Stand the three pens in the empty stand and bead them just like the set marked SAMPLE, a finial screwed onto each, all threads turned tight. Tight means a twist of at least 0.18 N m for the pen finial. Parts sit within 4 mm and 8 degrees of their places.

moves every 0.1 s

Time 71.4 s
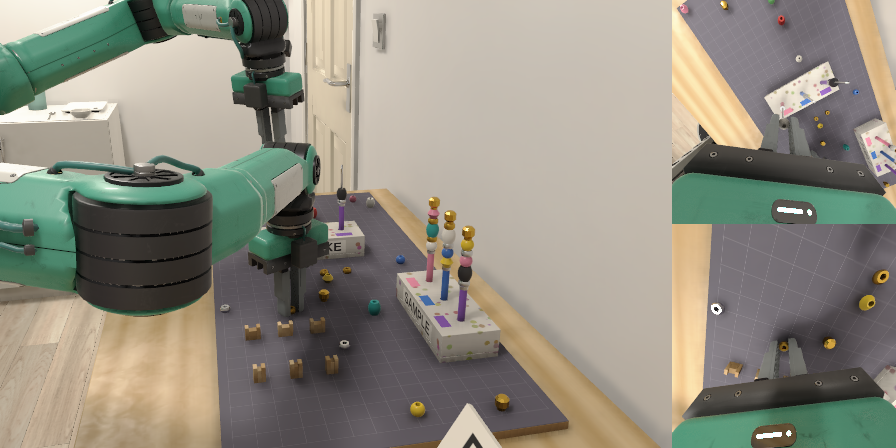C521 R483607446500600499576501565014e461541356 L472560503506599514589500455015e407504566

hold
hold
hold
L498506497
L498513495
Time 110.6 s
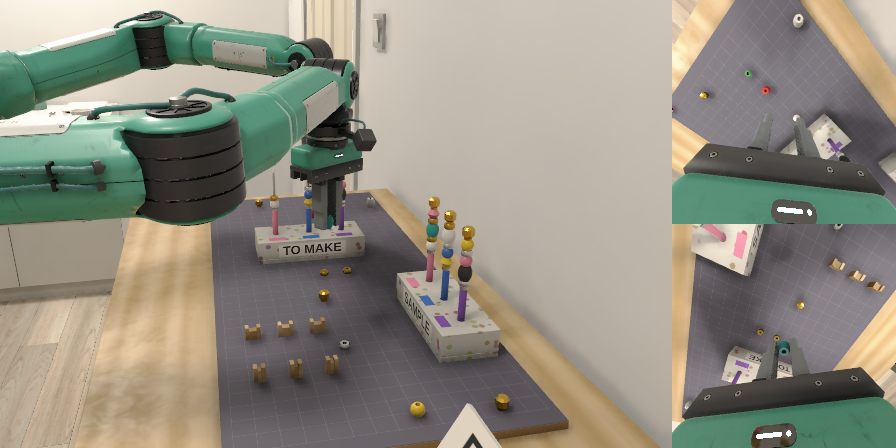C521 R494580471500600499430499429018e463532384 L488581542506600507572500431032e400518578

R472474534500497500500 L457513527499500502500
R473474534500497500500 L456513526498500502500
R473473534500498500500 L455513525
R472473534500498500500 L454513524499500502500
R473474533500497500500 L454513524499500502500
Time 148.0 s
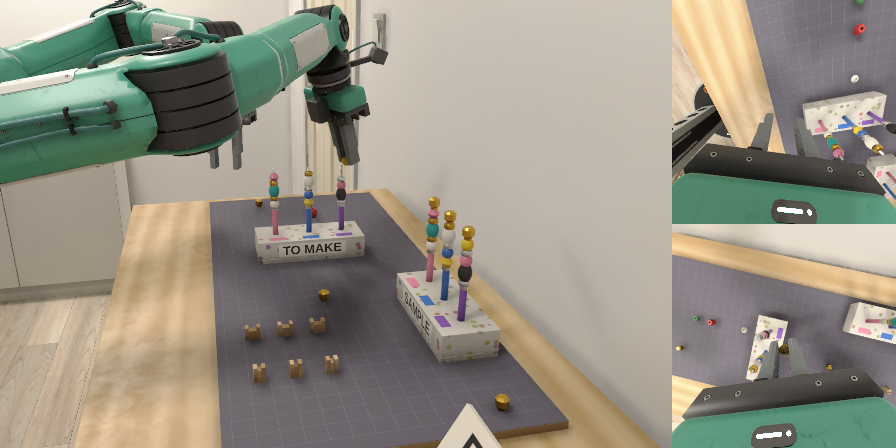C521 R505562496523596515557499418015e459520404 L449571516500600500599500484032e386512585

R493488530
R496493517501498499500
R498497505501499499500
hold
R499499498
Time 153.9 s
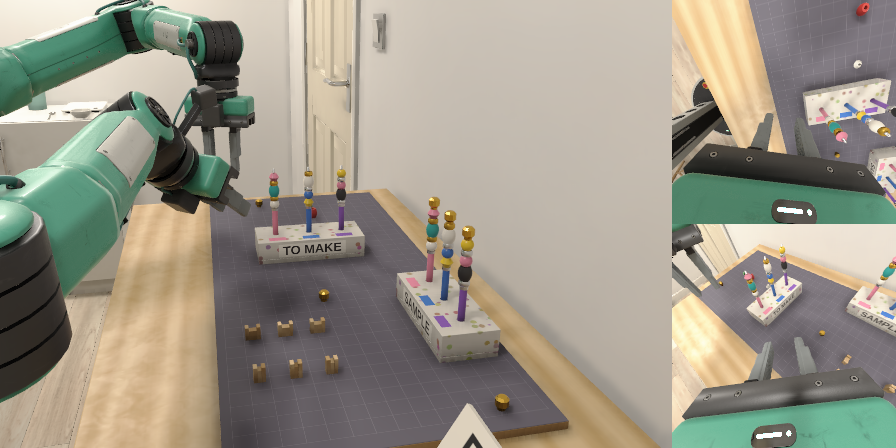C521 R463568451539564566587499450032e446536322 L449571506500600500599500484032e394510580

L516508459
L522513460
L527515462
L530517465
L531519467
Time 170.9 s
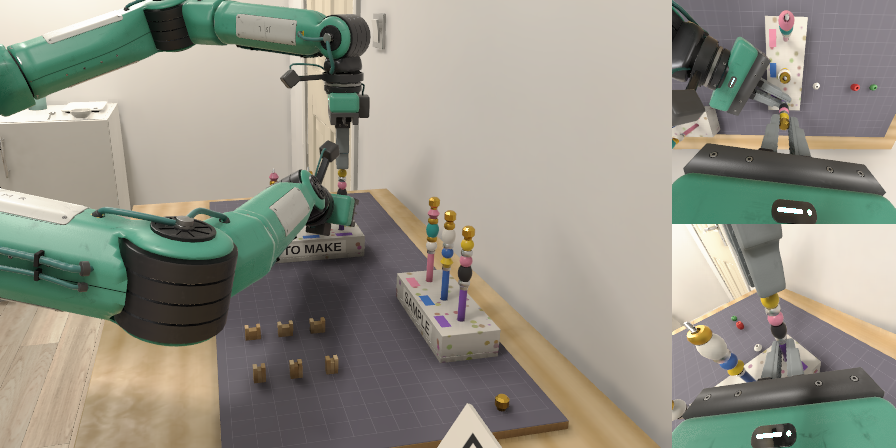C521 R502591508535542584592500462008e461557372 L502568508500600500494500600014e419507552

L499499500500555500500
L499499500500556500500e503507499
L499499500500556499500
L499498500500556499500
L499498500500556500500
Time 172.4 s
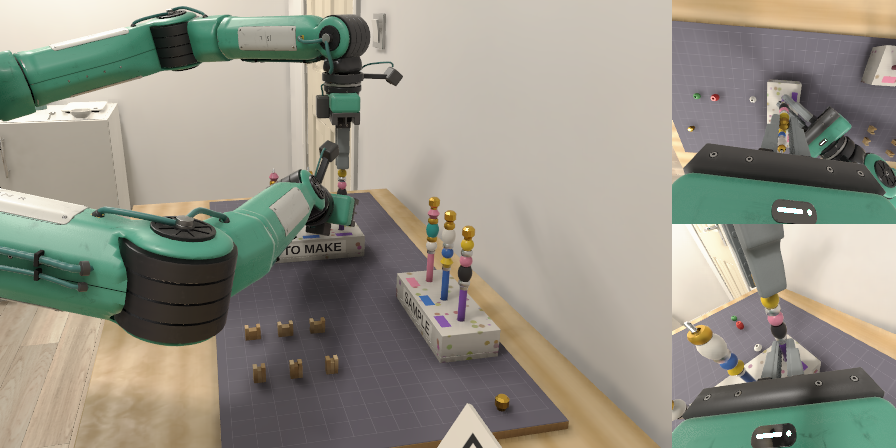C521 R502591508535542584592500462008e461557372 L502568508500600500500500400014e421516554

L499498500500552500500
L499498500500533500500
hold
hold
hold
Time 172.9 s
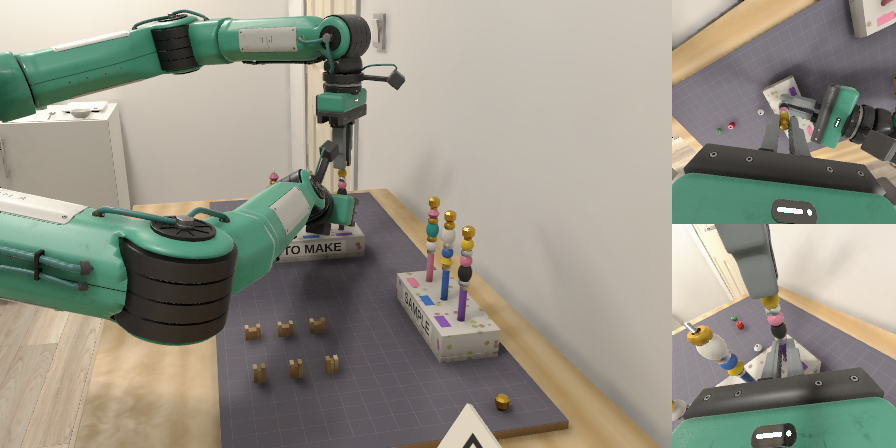C521 R502591508535542584592500462008e461557372 L502568508499600500461500408014e421518554

L499498500500492500510
L499498500500481500509
L498499499500466500500
L498500498501453500500e500495497
L499499499501446500500
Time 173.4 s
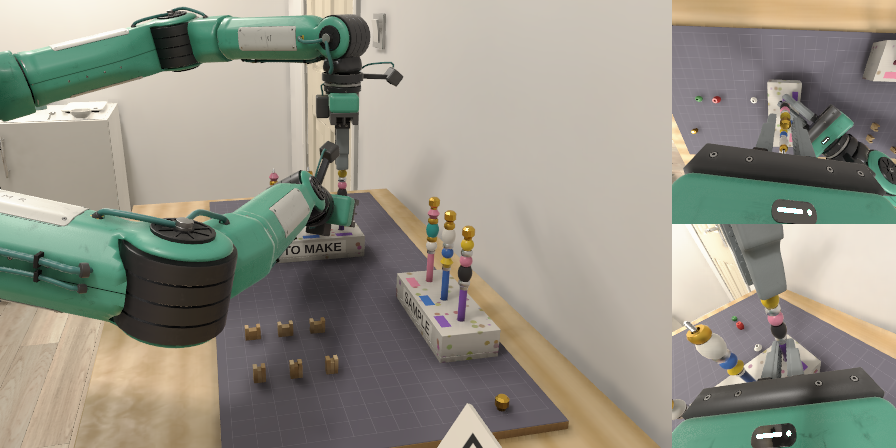C521 R502591508534541584592501462008e461557372 L501568508499600501517501401023e421517554

L499498499500446500500
L499499499500446500500
L499499499500445500500
L499499499500444500500e500495497
L499499500500445500500
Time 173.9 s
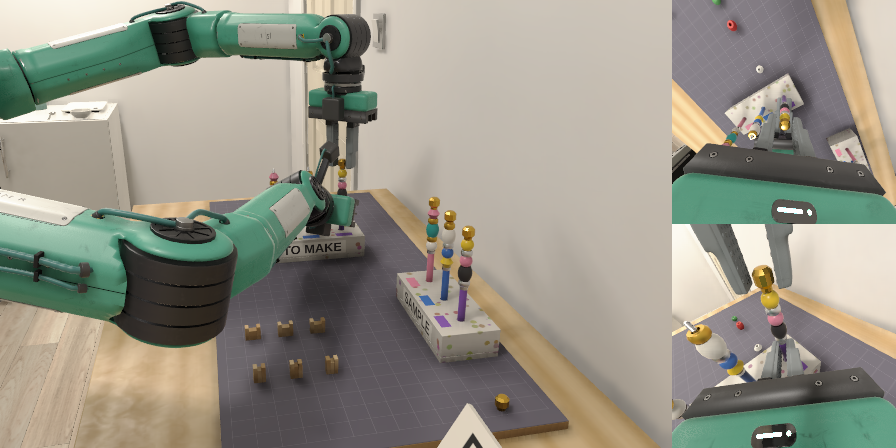C521 R503591508534541584592501462008e461557372 L502568508499600500592501462023e420514554

L499499499500446500500
L499499499500445500500
L499499499500445500500
L499499499500446500500e500494496
L499499499500446500500
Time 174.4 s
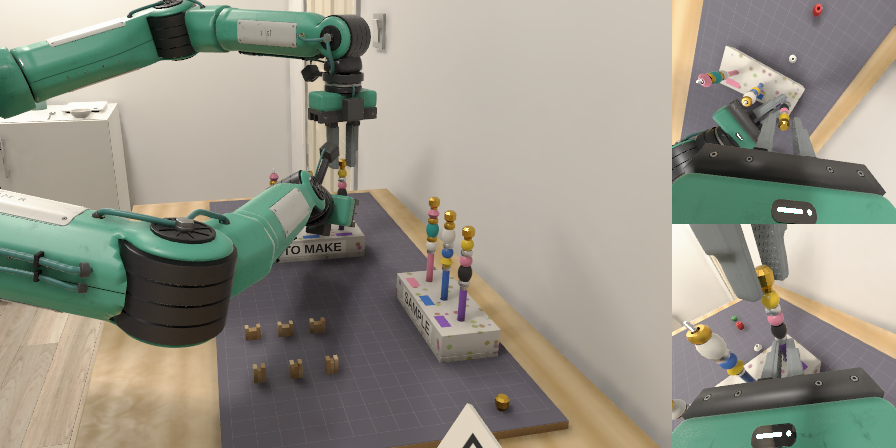C521 R502591508535541584592501462008e461557372 L502568508499600500581501558023e420511553

L499499499501446500500
L499499500501446500500
L499499500500445500500
L499499500500446500500e499493496
L498499499500445500500
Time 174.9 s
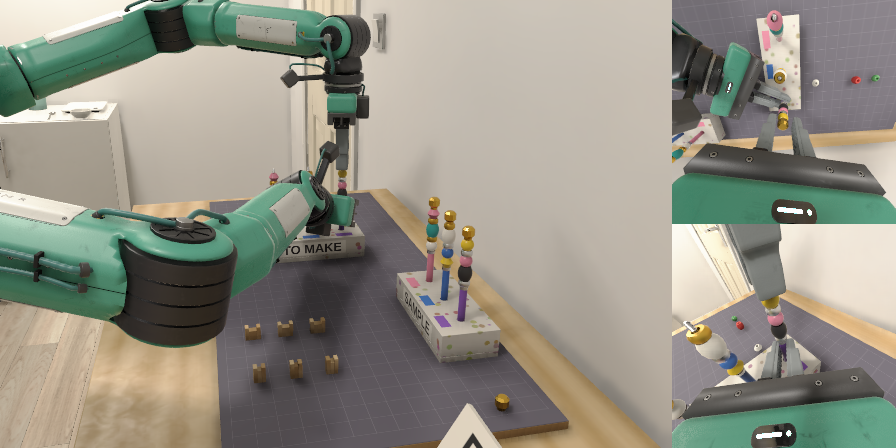C521 R503591508535541584592501462008e461557372 L502568508499600500495500600023e419507552

L499498499501445500500
L499499499500445500500
L499499499500446500500
L498499499500446500500
L499499499500446500500e501491492
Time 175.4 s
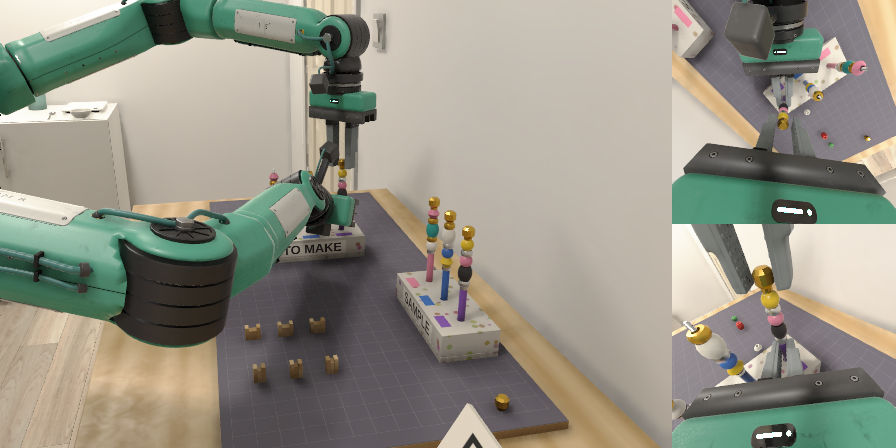C521 R503591508535541584592500462008e461557372 L502568508500600500412500548023e418503550

L499499499500445500500
L499498500501445500500
L499499500500446500500
L499499499500445500500
L499499499500450500477
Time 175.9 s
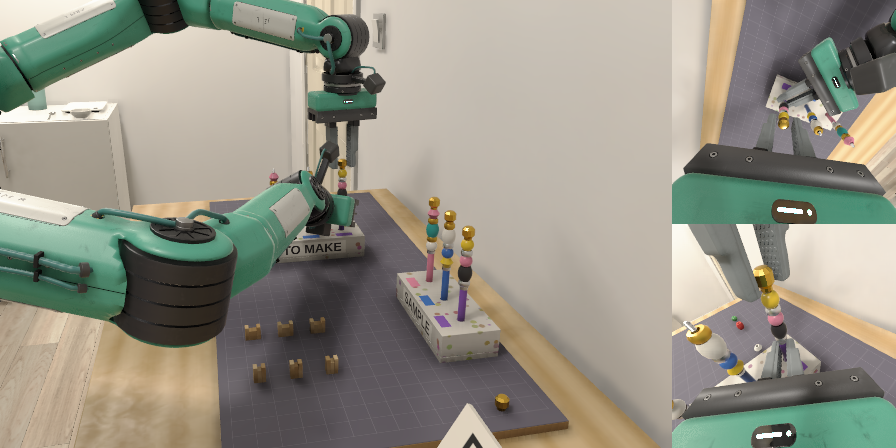C521 R503591508535541584592500462008e461557372 L502568508500600501413500451022e418498547

L499499499500470500500
L499499500500494500500
L499499500500522500500
L499499500500544500500
L499499500500554500500
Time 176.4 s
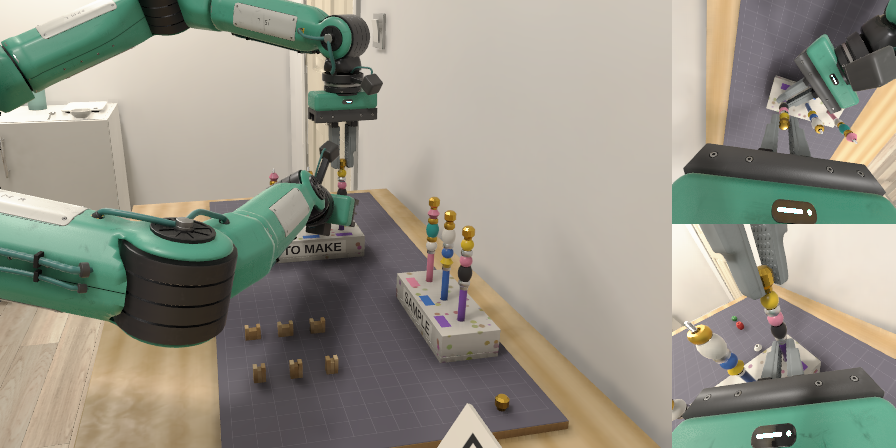C521 R502591508535541584592500462008e461557372 L502568508500600500406500466015e418499548

L499499500500555500500e504510502
L499499500500555500500
L499499500500556499500
L499499500500556499500
L499499500500556499500
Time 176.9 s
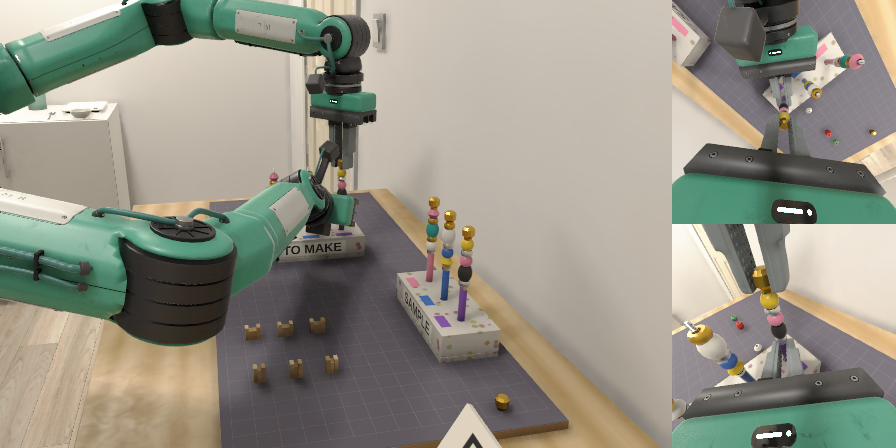C521 R502591508535542584592500462008e461557372 L502568508499600500429499571015e419504550

L499499500500556499500
L499498500500556499500
L499498500500556500500e503507499
L499499500500556500500
L499498499500555499500
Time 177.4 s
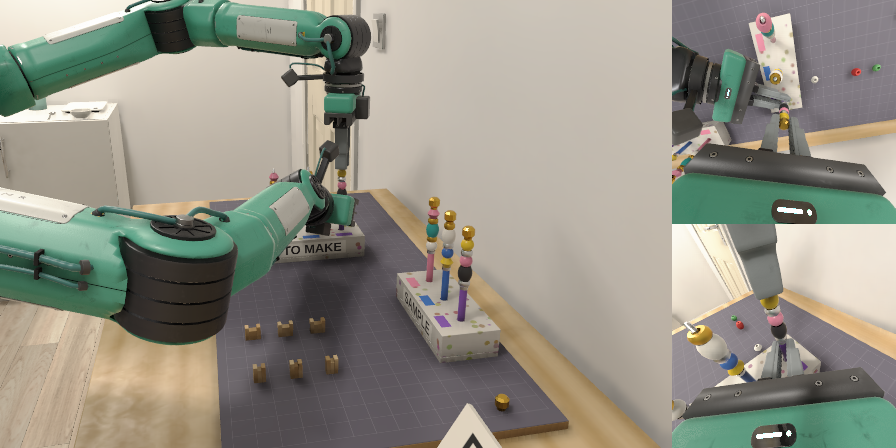C521 R502591508535542584592500462008e461557372 L502568508499600500525500597015e419508552

L499498500500555499500
L499498500500556500500
L499499500500556500500
L499499500500555500500e502506499
L499499500500555500500
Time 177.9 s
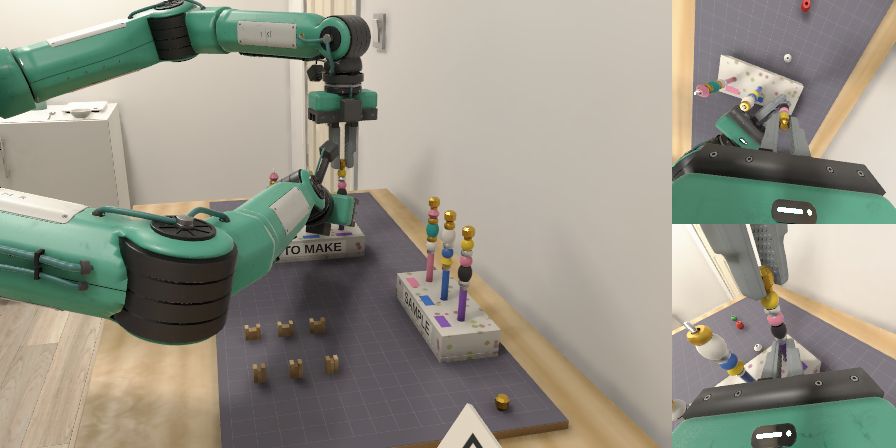C521 R502591508535542584592500462008e461557372 L502569508499600501593500538015e420512553

L499498500500556500500
L499498500500557500500
L499498500500556499500
L499498500500555499500e502505499
L499498500500556500500
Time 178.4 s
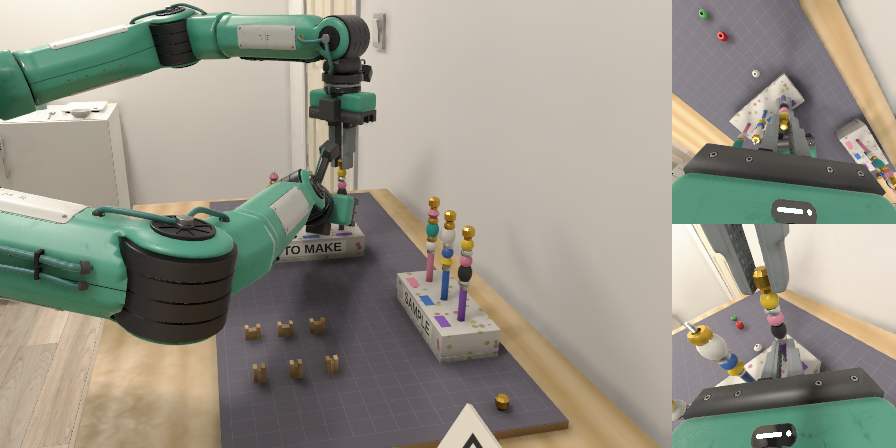C521 R502591508535542584592500462008e461557372 L502569508500600500580500440015e420515554

L499498500500555500500
L499499500500555500500
L499498500500556500500
L499498500500556500500e501502498
L499498500500552499500
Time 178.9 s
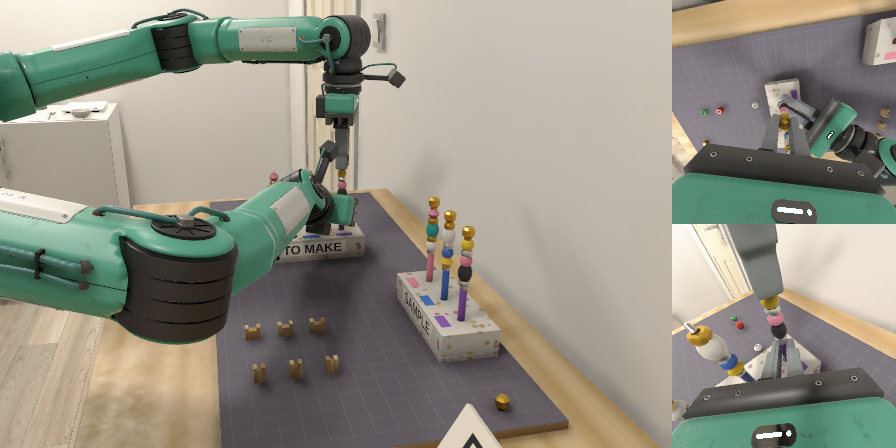C521 R502591508534542584592500462008e461557372 L502569508499600500480500402015e421518554

L499498500500533499500
L499498499501512500500
L499498499501502500500
hold
L499498500500498500510
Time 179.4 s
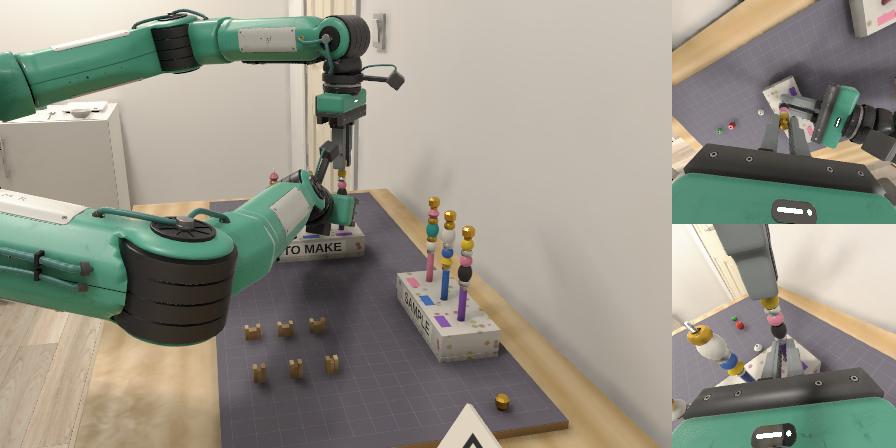C521 R502591508535542584592500462008e461557372 L502569508500600501461500408018e421518554

L499498500500492500508
L499499499500482500500
L499500498500467500500
L499499499500453500500
L499499499500447500500
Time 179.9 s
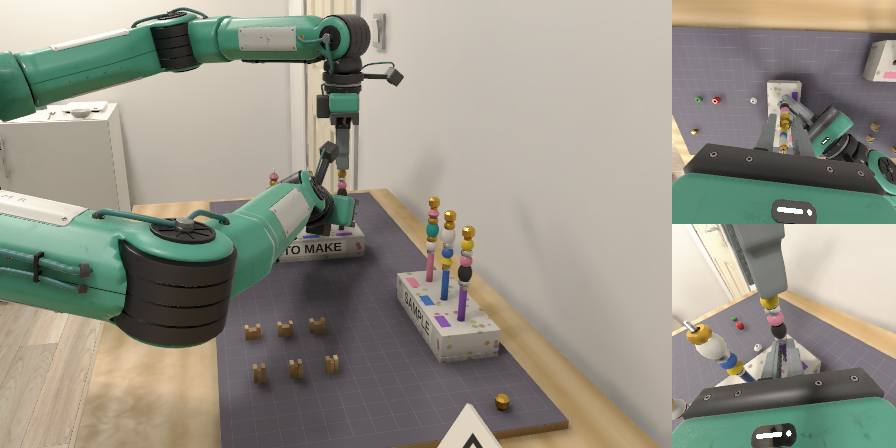C521 R503591508534541584592501462008e461557372 L502568508499600500517500401023e421517554

L499499499500445500500
L499499499500446500500e501494496
L499499499500446500500
L499499499500446500500
L499499499500445500500
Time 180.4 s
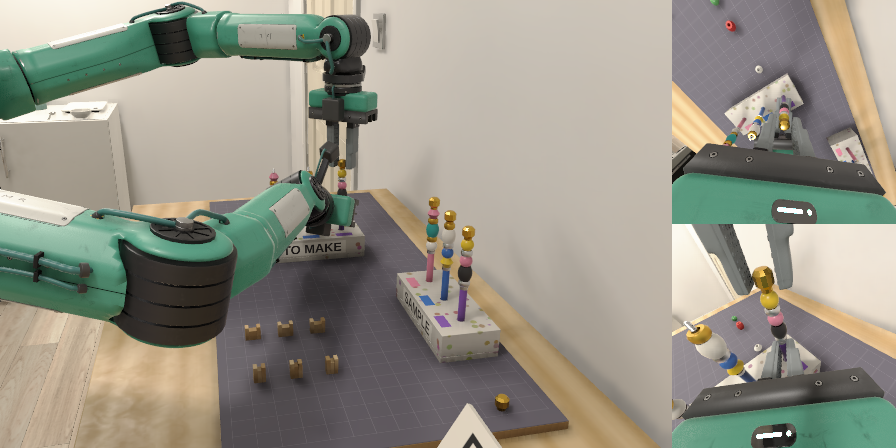C521 R503591508535541584592501462008e461557372 L502568508499600500592501461023e420514554

L499499499500445500500
L499499499500445500500
L499499500500446500500e501494496
L499498500500446500500
L498499499500445500500
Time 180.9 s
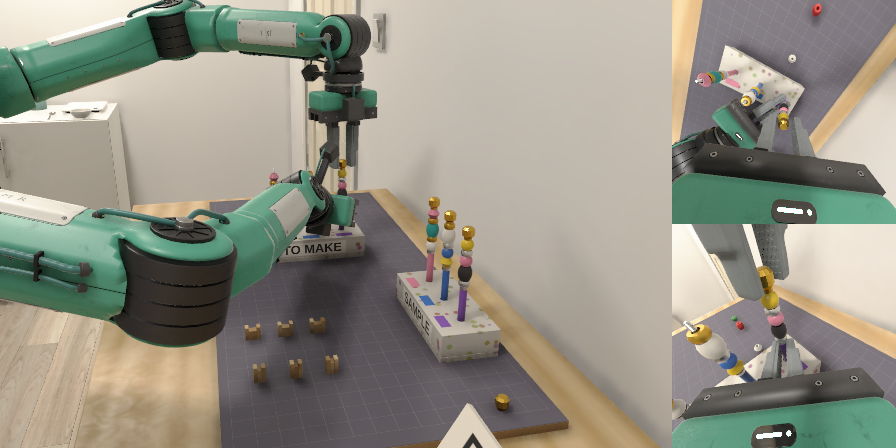C521 R503591508535541584592500462008e461557372 L502568508499600500581500558023e420511553

L499500499500446500500
L499499500500446500500
L499498500500446500500
L499499499501445500500e501492493
L499499499501446500500
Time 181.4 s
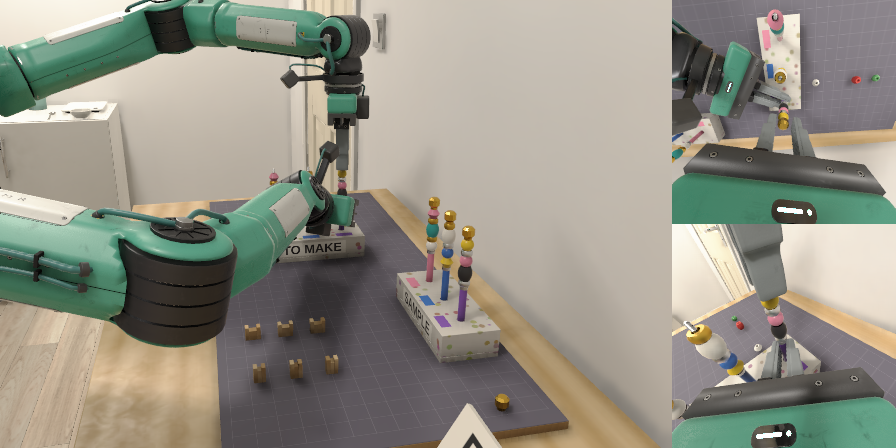C521 R503591508535541584592500462008e461557372 L502569508500600501494499600023e419508552

L499498499500446500500
L499499499500446500500
L499500499500446500500
L499499499500446500500e501492493
L498499499500445500500
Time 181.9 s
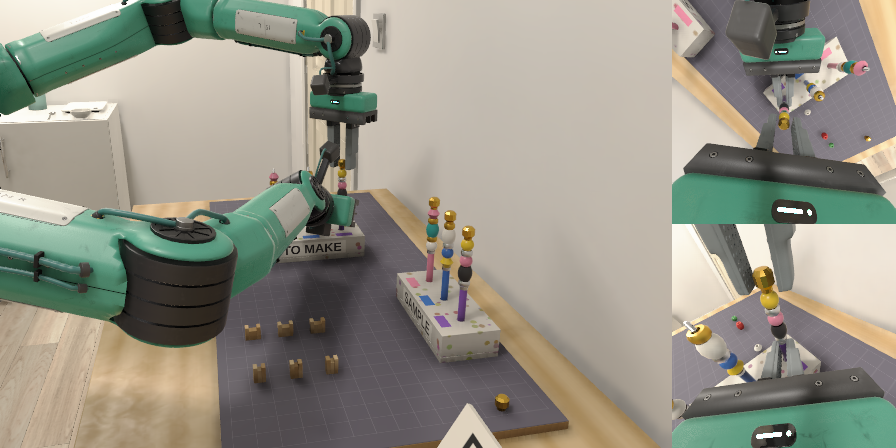C521 R503591508534541584592501462008e461557372 L502569508500600500418500557023e419503550

L498499499500446500500
L499499500500446500500
L499498500500445500500
L499499500500445500500
L499499499500450500477
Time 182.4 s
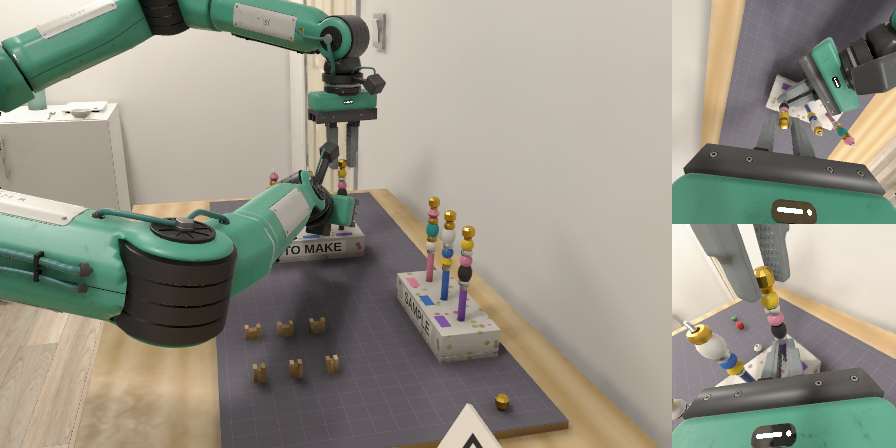C521 R503591508535541584592500462008e461557372 L502568508500600500412500452023e418499548

L499499499500469500500
L499499499500494501500
L499499500500523500500e503505499
L499499500500544500500
L498499500500554500500
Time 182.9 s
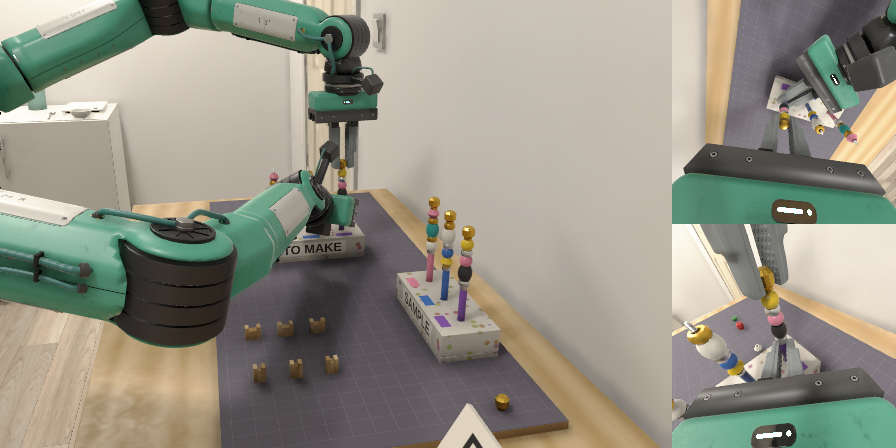C521 R503591508535541584592501462008e461557372 L502568508500600500403500475015e418499547

L499499499500556500500
L499499499500556500500
L499499500500555500500
L498499500500555499500e503509502
L499499500500556499500
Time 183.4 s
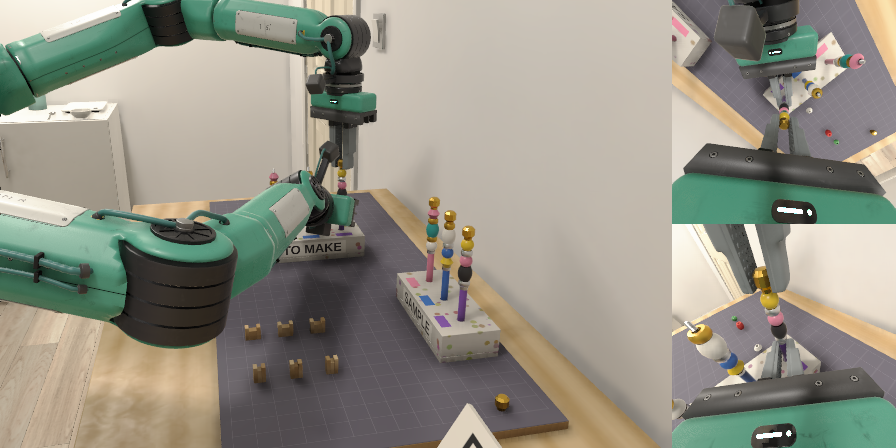C521 R502591508535541584592500462008e461557372 L502568508500600500429500571015e419504550

L499499500500555499500
L499499500500556500500
L499499500500556500500
L499499499500556499500e503507500
L499499500500556499500
